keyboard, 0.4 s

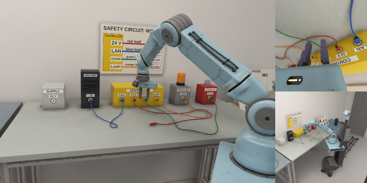R 39 312 1092, 0 100 0, -98 0 19, 26. Base. Camera 1230, 1 25 97, 100 -6 0

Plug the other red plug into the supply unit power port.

> d21 f4 s32 k11 e11 j3
